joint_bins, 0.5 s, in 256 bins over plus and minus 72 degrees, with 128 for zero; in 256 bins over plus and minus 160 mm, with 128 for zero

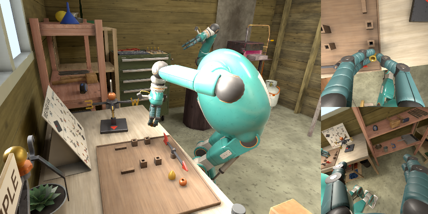R joints 57 74 72 139 -55 112 -38, 285 -295 361, 70 51 -50, 48 -85 -21, 126, tips 0 -75 146, 12 74 147, -12 74 147. L joints -43 81 77 136 -87 87 -31, 297 449 106, 13 8 -99, 47 -88 -1, 6, tips 0 12 145, 12 -7 146, -12 -16 147. Torso joints 348. Base. Camera 20 1261 525, 26 -89 -37, -96 -29 2

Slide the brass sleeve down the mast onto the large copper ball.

128 128 128 128 128 128 128 255 128 128 128 128 128 128 128 128 128 141 157 145 115 130 139 148 0 128 125 127 128 129 128 128 130 127 128 128 128 128
